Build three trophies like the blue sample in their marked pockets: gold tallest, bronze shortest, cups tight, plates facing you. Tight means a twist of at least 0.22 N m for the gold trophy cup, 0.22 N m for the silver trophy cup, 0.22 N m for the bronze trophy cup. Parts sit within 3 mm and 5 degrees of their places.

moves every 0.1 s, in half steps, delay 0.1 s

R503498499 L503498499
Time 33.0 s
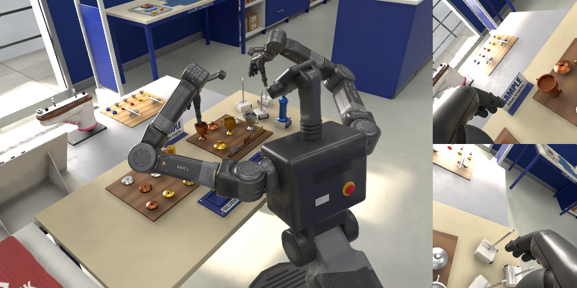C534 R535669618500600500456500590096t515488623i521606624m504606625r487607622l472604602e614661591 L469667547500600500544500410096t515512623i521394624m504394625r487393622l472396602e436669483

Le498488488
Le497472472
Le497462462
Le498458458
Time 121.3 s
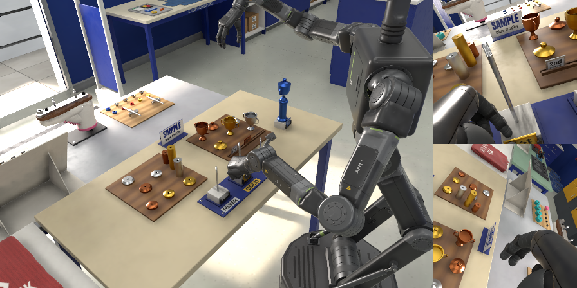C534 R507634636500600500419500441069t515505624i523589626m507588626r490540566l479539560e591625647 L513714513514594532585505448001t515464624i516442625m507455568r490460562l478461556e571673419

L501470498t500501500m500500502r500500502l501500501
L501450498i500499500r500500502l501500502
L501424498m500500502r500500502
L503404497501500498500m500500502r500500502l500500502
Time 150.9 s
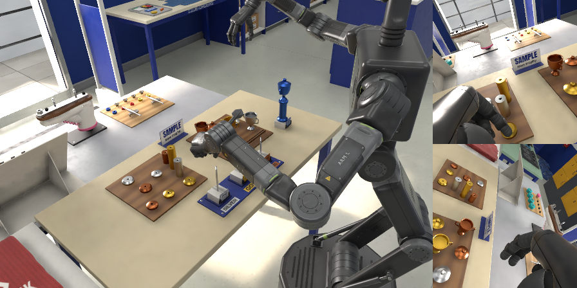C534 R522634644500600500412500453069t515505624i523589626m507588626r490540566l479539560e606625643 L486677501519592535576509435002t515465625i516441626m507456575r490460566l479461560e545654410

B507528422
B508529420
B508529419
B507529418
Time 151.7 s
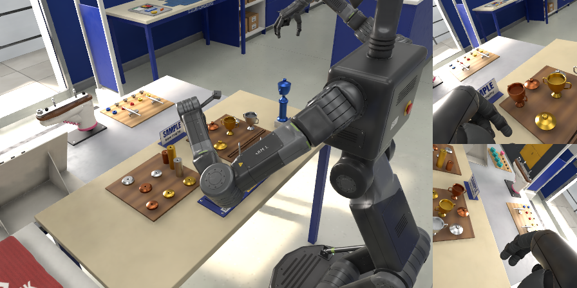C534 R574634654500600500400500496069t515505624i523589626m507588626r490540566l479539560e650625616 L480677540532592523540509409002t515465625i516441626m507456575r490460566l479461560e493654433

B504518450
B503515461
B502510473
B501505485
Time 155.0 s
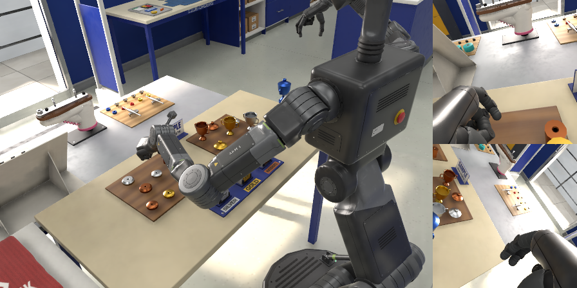C534 R595634651500600500401500514069t515505624i523589626m507588626r490540566l479539560e663625601 L427705534511592537594503466036t515488613i515419611m507456575r490460566l479461560e482659437

L406546460498448499500t500500497i500498500
L412546462498450499500m500500501r500500501l500500501e500514556
L434546472498462499500t500500498
L458540482498476499500
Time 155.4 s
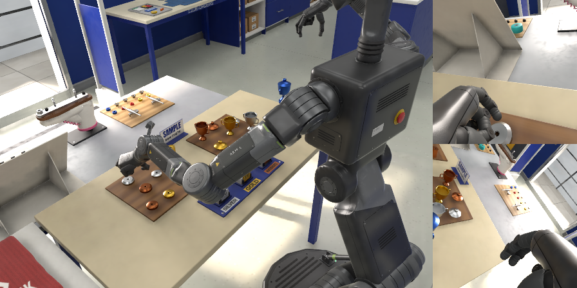C534 R595634651500600501401500514069t515505624i523589626m507588626r490540566l479539560e663625601 L407715526499592538600501501035t515487612i515419611m506456574r490460566l479461559e483664446

L483526493500488500500t500500499
L496506498
hold
hold
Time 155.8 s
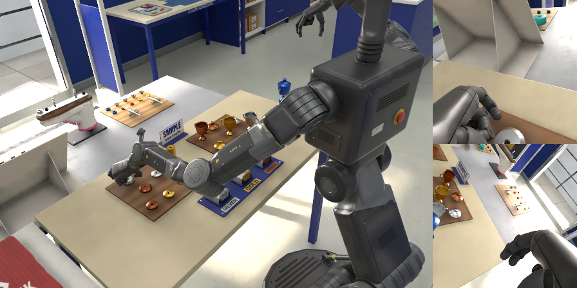C534 R595634651500600501401500514069t515505624i523589626m507588626r490540566l479539560e663625601 L401721524495593538599500512034t515487610i515419611m506456574r490460566l479461560e483665452

hold
hold
L502498501
L504498502
hold
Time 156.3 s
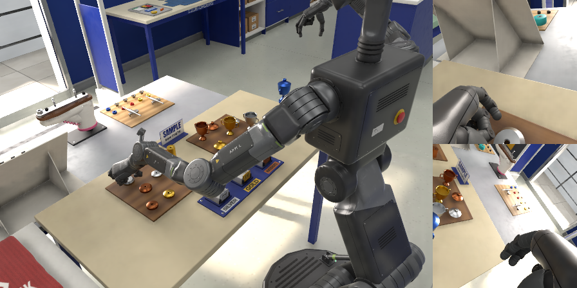C534 R595634651500600500401500514069t515505624i523589626m507588626r490540566l479539560e663625601 L402721524495593538599500512034t515487610i515419611m506456574r490460566l479461560e483665452

hold
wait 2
L501504498
L501508498
L501510498
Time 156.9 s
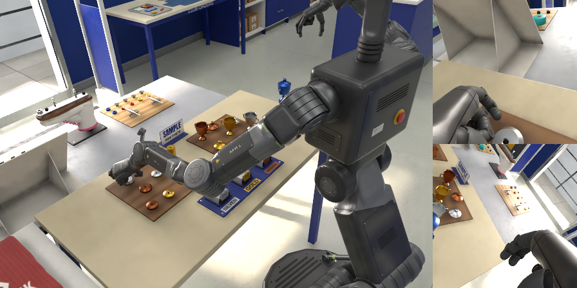C534 R595634651500600500401500514069t515505624i523589626m507588626r490540566l479539560e663625601 L402721524495593538599500512034t515487610i515419611m506456574r490460566l479461560e483665452

L501510498
L501508498
L501508498
L502510496
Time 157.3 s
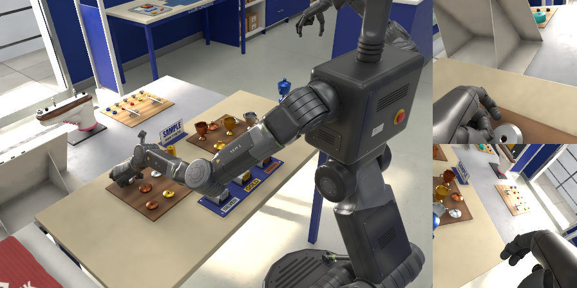C534 R595634651500600500401500514069t515505624i523589626m507588626r490540566l479539560e663625601 L402724524495593538599500512034t515487610i515419611m506456574r490460566l479461560e484666453

L502510496
L501510498
L501498498
hold
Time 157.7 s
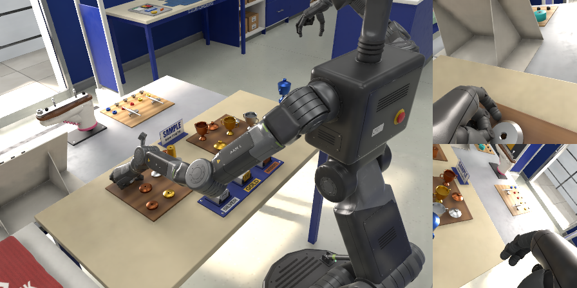C534 R595634651500600501401500514069t515505624i523589626m507588626r490540566l479539560e663625601 L402725524495592538599500512035t515487610i515419611m506456574r490460566l479461560e484666454

hold
L500498500
hold
hold
L502500501t501497497i501503496
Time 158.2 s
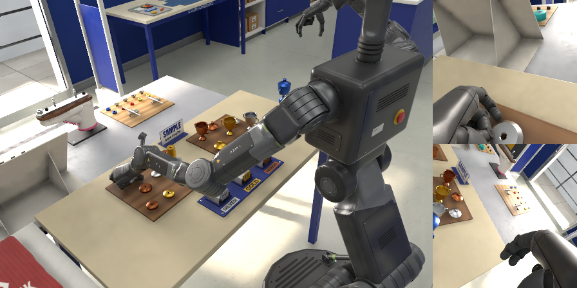C534 R595634651500600500401500514069t515505624i523589626m507588626r490540566l479539560e663625601 L402725524495593537599500512035t515487610i515419611m506456574r490460566l479461560e484666454

L502502501498500499500t501495496i501505496
L501502498i501505498
L501500498t501496499i501504500
Lt501495500i501505500
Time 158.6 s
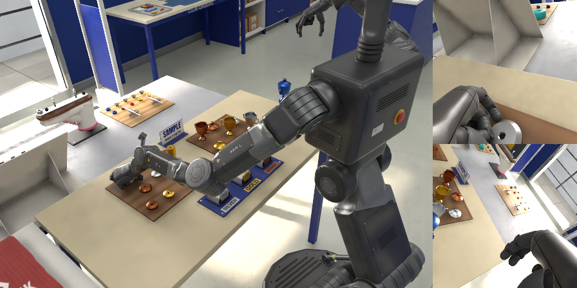C534 R595634651500600500401500514069t515505624i523589626m507588626r490540566l479539560e663625601 L402726524496593537599500512027t516482606i516424608m506456574r490460566l479461560e484666454

Lt500499500i500501500
L501500498t500498499i500503499m500500499r500500499l500500499
Lt500496499i500505498m500500497r500500497l501500497
L501498498
L501492498t500495499m500500497r500500497
L503484497m500500497r500500497l501500498
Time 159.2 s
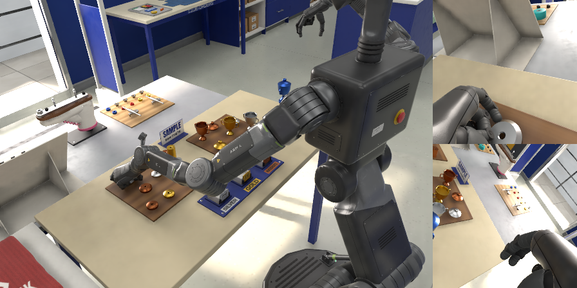C534 R595634651500600500401500514069t515505624i523589626m507588626r490540566l479539560e663625601 L402726524496593537599500512026t516481607i516426607m506456571r490460563l479461557e484666454

L511468494502508501500m500500497l500500498
L526454489500518500500m500500497r500500497l500500498
L553446479500540500500m500500497r500500497l500500498
L584448471500560500500
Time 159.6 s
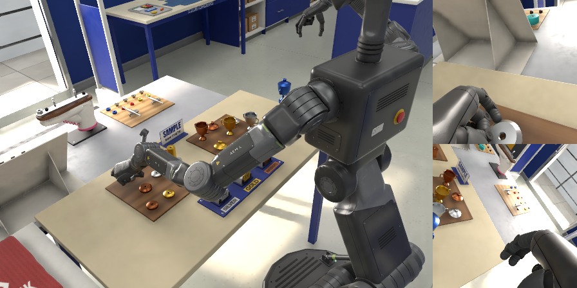C534 R595634651500600500401500514069t515505624i523589626m507588626r490540566l479539560e663625601 L406719523499593537600500504025t516481607i516425607m506456568r491460560l479461555e484665449

L602448465500572500500m500500497r500499498l500499498
L606448467501574498500
L605448469501574498500
L605448469501574498500m500499498r499499499l500499499
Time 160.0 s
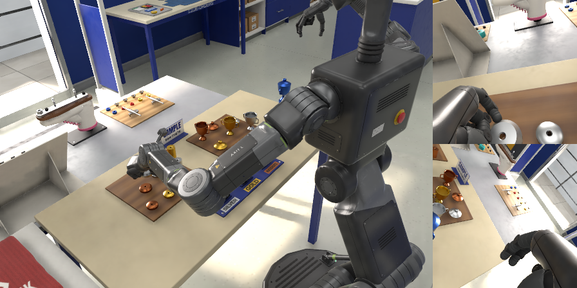C534 R595633651500600501401500514069t515505624i523589626m507588626r490540566l479539560e663625601 L426709516516593533590500456025t516481607i516425607m506456564r491459558l479460552e483653426

L607446469499576497500
L605446469500576500500
L607446468500576500500r500499499l500499499
L607448468501574498500
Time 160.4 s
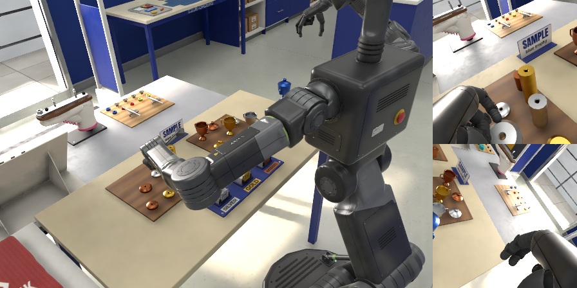C534 R595634651500600500401500514069t515505624i523589626m507588626r490540566l479539560e663625601 L449699509529594520555500417026t516481607i516425607m506455563r490459557l478459552e482635413

L608446470499574497500
L608446472501574498500
L608446470501576498500
L607450469501574498500
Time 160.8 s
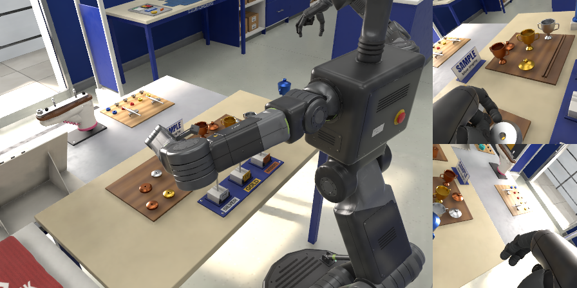C534 R595633651500600501401500514069t515505624i523589626m507588626r490540566l479539560e663625601 L471689502535594502507500400026t516481607i516425607m506455563r490458556l478458551e481618410

L594466473501568498500
L575486478500556500500
L548514486498534499500
L524532491
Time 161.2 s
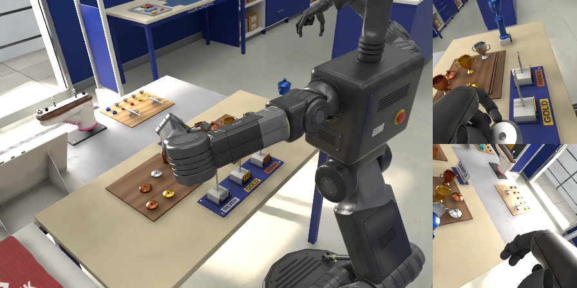C534 R595634651500600500401500514069t515505624i523589626m507588626r490540566l479539560e663625601 L489684496532594487463499407026t516481607i516425607m506455563r490458556l478458551e481615410

L508528497501502498500
hold
L500500500
Le499496502
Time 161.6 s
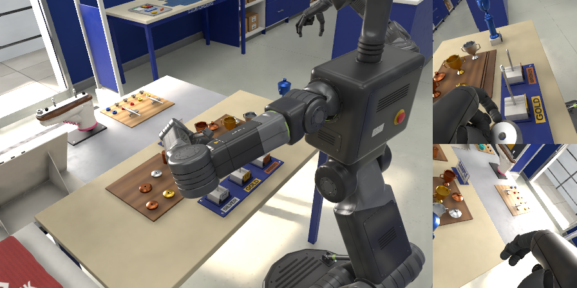C534 R595633651500600501401500514069t515505624i523589626m507588626r490540566l479539560e663625601 L490688496533593486461500408026t516481607i516425607m506455563r490458556l478458551e481623410

hold
hold
L501500498498500499500
L500500500494500498500
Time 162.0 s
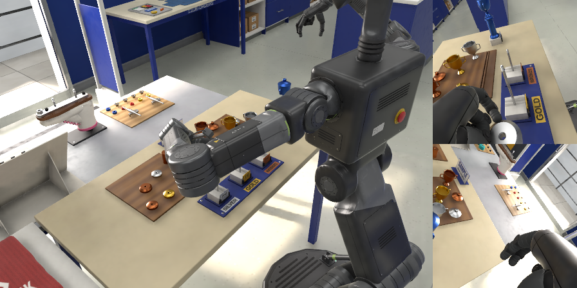C534 R595634651500600501401500514069t515505624i523589626m507588626r490540566l479539560e663624601 L490688496533593486461499408026t516481607i516425607m506455563r490458556l478458551e481623410

L499504502489500495500
L499508502
L502510501
L500510500
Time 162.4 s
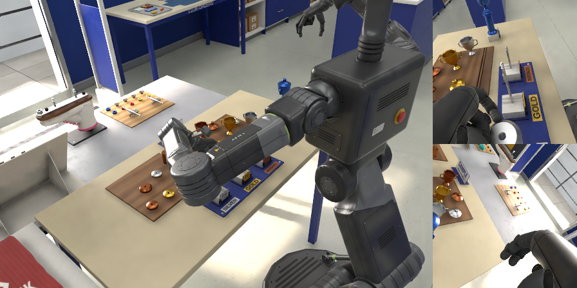C534 R595634651500600501401500514069t515505624i523589626m507588626r490540566l479539560e663624601 L490690496535592481461496408026t516481607i516425607m506455563r490458556l478458551e482630411

L500510500
L501510498
L503506499
hold
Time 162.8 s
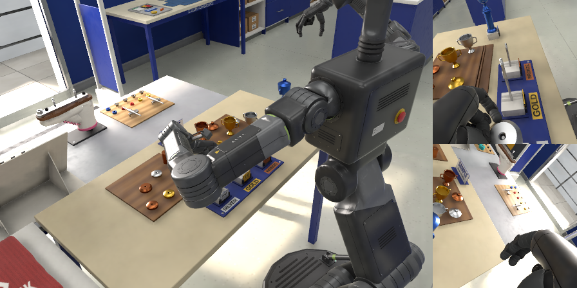C534 R595634651500600501401500514069t515505624i523589626m507588626r490540566l479539560e663624601 L490692496535592481461496408026t516481607i516425607m506455563r490458556l478458551e482632412

hold
hold
L500518500
L501538498
L501552498
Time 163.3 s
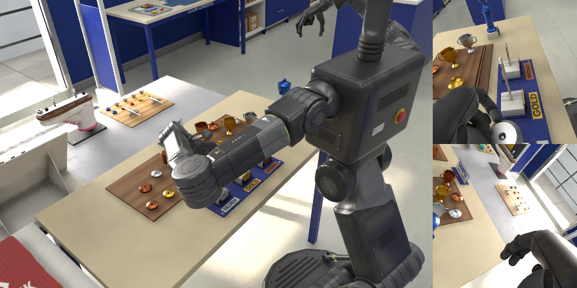C534 R595633651500600501401500514069t515505624i523589626m507588626r490540566l479539560e663624601 L490693496535592481461495408026t516481607i516425607m506455563r490458556l478458551e482633412

L501556498
L500560500
L500558500
L500554500t499495498i501505499r500499499
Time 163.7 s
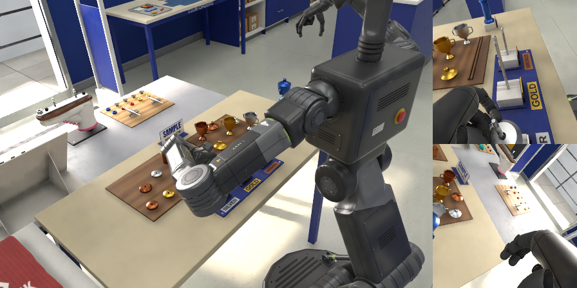C534 R595634651500600501401500514069t515505624i523589626m507588626r490540566l479539560e663624601 L490705496535592481461496408026t516481607i516425607m506455563r490458556l478458551e484642413

L501548498
L501538498
L500526500t500497499i501504499
L500514500t500499500i500502500
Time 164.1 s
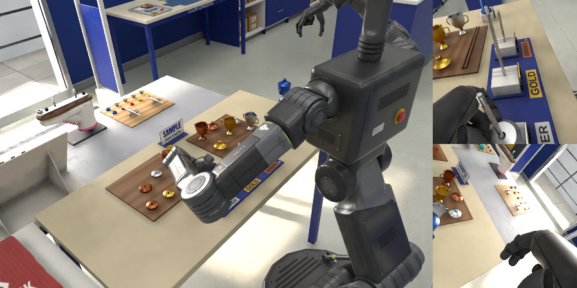C534 R595634651500600501401500514069t515505624i523589626m507588626r490540566l479539560e663624601 L490716496535592481461496408025t516480606i517425608m506455563r490457556l478458551e486649415

L502506501t500501500i499500500
Lt500502500i500498500
Li500497500
L501500498t500503501i500497500
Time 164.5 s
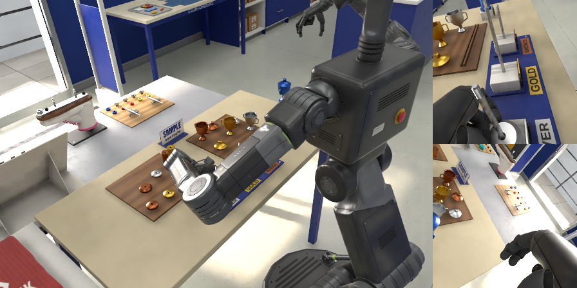C534 R595634651500600501401500514069t515505624i523589626m507588626r490540566l479539560e663624601 L490718496535592481461496408027t516482606i516424608m506455563r490457556l478458551e487650416

Lt499505504i499496503
Lt499504504i499497504m500500501r500501501
Lm500501504r500500503l500501501
L498486499i499497503
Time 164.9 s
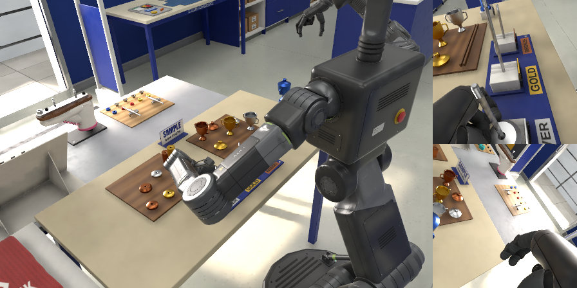C534 R595634651500600501401500514069t515505624i523589626m507588626r490540566l479539560e663624601 L490718496535592481461496408033t515486610i516422609m506455563r490457556l478458551e487650415

L493464501i499496502r500501502l500501501
L469452506500484500500m500500503r500502503l500500503
L432462512500454500500i500500499m500500505r500502503l501501503
L399484518502430501500m500500506r500502504
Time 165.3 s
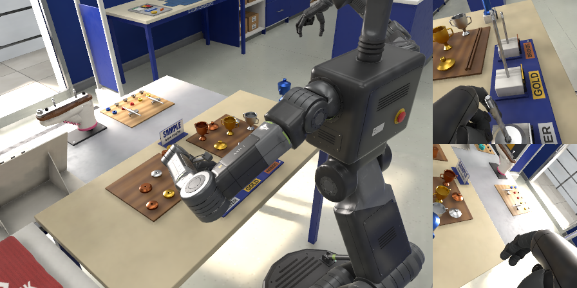C534 R595634651500600500401500514069t515505624i523589626m507588626r490540566l479539560e663624601 L488712497535592482464496407035t515487611i515418612m506456567r490459559l478459552e485646414

L380502521504420502500l501502503
L375512523504416502500m500500503r500500502l501501503
L373516522503416503500r500500502l500501503
L374518525503416503500r500500502
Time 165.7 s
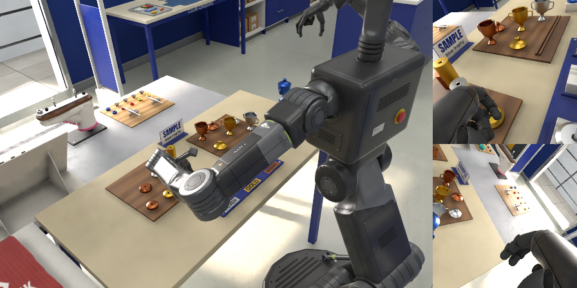C534 R595633651500600501401500514069t515505624i523589626m507588626r490540566l479539560e663624601 L465711502539592504517497402034t515487611i515419611m506456573r490460563l479461557e486644412

L376518525503416503500r500500502l500500502
L378516526500416504500
L380514527500418504500
L396518525500428504500
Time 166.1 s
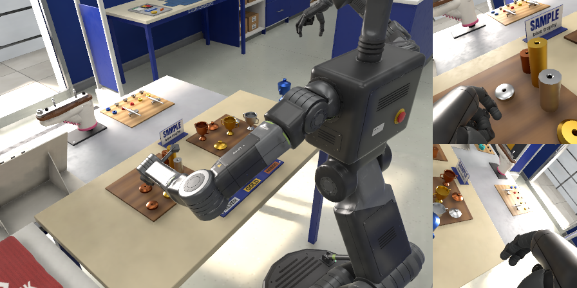C534 R595633651500600501401500514069t515505624i523589626m507588626r490540566l479539560e663624601 L439715508529592525569498428035t515487611i515419611m506456574r490460565l479461559e484647417

L427526519500448504500
L459526509500468504500
L485514504
hold
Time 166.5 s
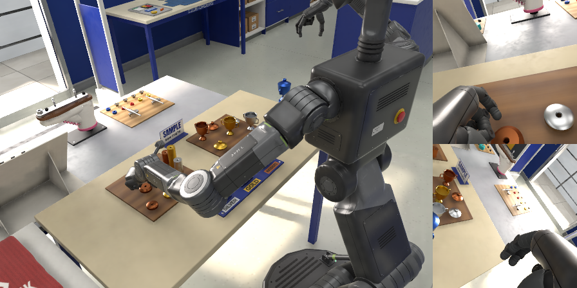C534 R595634651500600501401500514069t515505624i523589626m507588626r490540566l479539560e663624601 L422720512516593534592499460035t515487611i515419611m506456574r490460566l479461559e484655426

L503498499
hold
L501502498
L500506500
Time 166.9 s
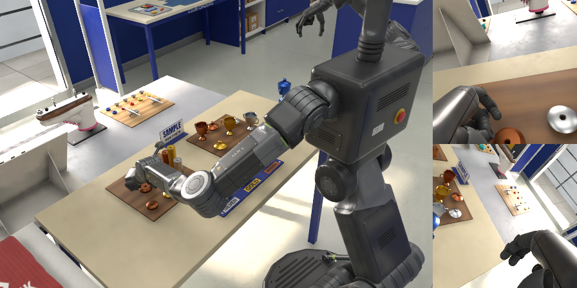C534 R595634651500600501401500514069t515505624i523589626m507588626r490540566l479539560e663624601 L421720512514593535592500461035t515487611i515419611m506456574r490460566l479461559e484656426

L502510501
L503510499
L501510498
L501510498
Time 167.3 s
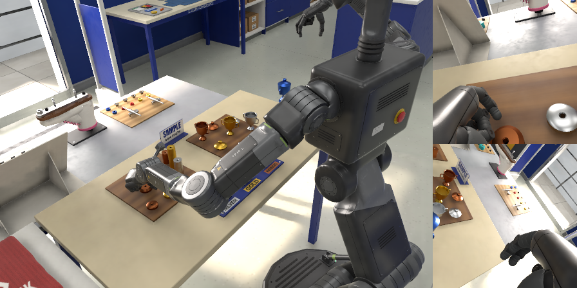C534 R595634651500600500401500514069t515505624i523589626m507588626r490540566l479539560e663624601 L421722512514593535592500461035t515487611i515419611m506456574r490460566l479461559e485657427

L501510498
L501510498
L501510498
L500508500
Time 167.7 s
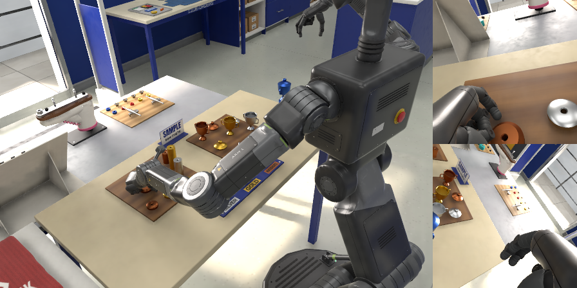C534 R595634651500600500401500514069t515505624i523589626m507588626r490540566l479539560e663624601 L421725512514593535592500461035t515487611i515419611m506456574r490460566l479461559e485658428

L503498499
hold
hold
hold
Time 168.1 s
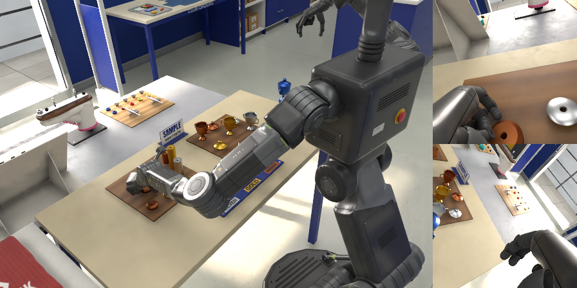C534 R595634651500600501401500514069t515505624i523589626m507588626r490540566l479539560e663624601 L421725512515593534592500461035t515487611i515419611m506456574r490460566l479461559e485658428

hold
Lt500500499
Lt500498497i500502497
L500500500t501495496i501505496
L500500500i501505497
L501500498t501495498i501504499
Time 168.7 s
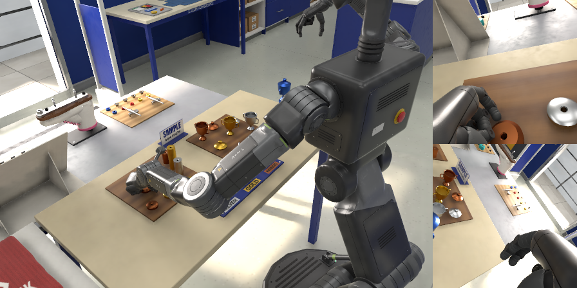C534 R595634651500600500401500514069t515505624i523589626m507588626r490540566l479539560e663624601 L421726512514593534592500461029t516484607i516422608m506456574r490460566l479461559e485659428

L501500498t501495499i501505500
Li500502500
Lt500499500
Lt500497500i500503499m500500497r500499498l500499498
Lr500500497l501500497
Lt500496499i501504499m500500497l501500497
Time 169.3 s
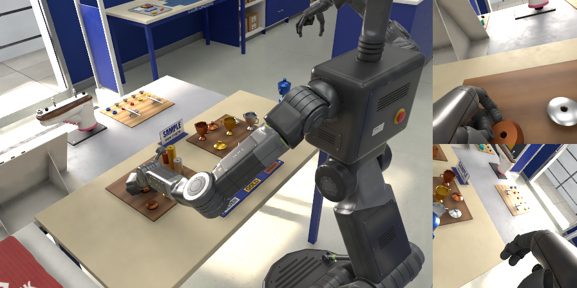C534 R595634651500600500401500514069t515505624i523589626m507588626r490540566l479539560e663624601 L421726512514593535592500461026t517481607i516425607m506456572r490460565l479461558e485659428

Lm500500497r500500497l500500498
L501496498m500500497r500500497l500500498
L501490498i500504499m500500497l500499498
L503476499m500500497r500499498
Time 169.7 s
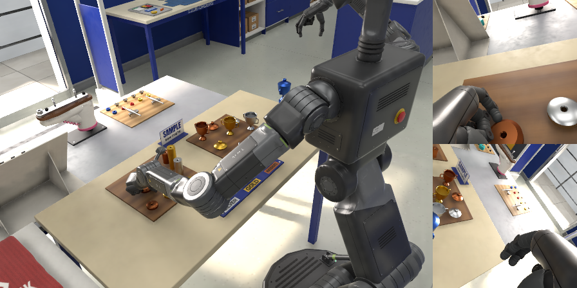C534 R595634651500600500401500514069t515505624i523589626m507588626r490540566l479539560e663624601 L421725512514593534592500461025t517481606i517425607m506456569r491460561l479461555e485659428

L504456502
L512436503500502500500t500495499i501505499m500500497r499499498l500499498
L529418508500510500500
L556418517500526500500m500499498r500499498l500499498
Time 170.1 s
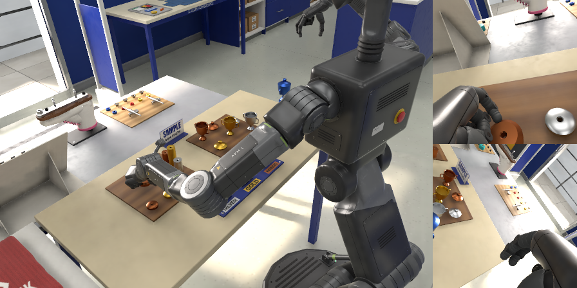C534 R595634651500600500401500514069t515505624i523589626m507588626r490540566l479539560e663624601 L423716513515593534592500460025t516481606i517425607m506456565r490459559l479459553e484655425

L587436526500550500500
L608458533499566497500
L617470537501570498500m500500499r499499498l500499499
L622476541501570498500
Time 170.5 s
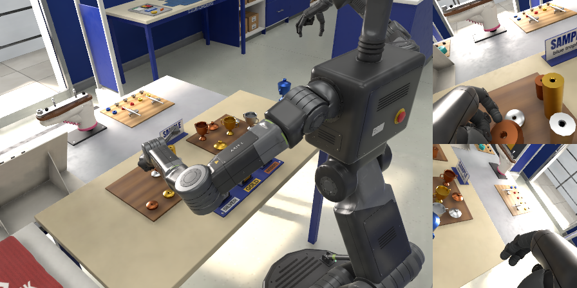C534 R595633651500600501401500514069t515505624i523589626m507588626r490540566l479539560e663624601 L441704518526593526572500430026t516481607i517425608m506455564r490458557l478459552e482646420

L622482539501568498500
L622482539501568498500
L622482539501568498500
L625480543501568498500
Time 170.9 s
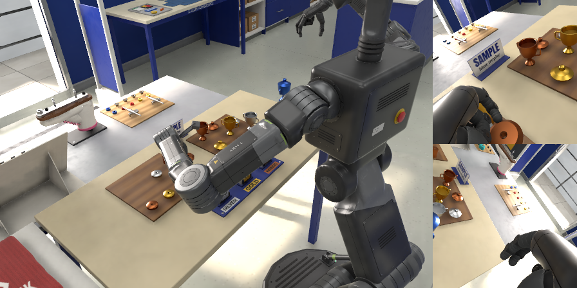C534 R595634651500600501401500514069t515505624i523589626m507588626r490540566l479539560e663624601 L466700525535593511532500405026t516481607i517425608m506455563r490458556l478458551e481648422

L625480543501568498500
L624482540501568498500
L624482540501568498500
L624480540501568498500
